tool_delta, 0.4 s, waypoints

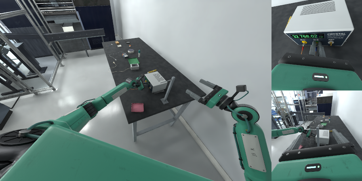R 330 353 354, -56 7 83, 82 -13 56, 110. L 107 615 647, 71 53 46, 34 32 -88, 8. Camera 656, 0 74 68, 100 0 0

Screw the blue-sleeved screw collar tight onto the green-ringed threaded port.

R499501501 L498504499532501551512
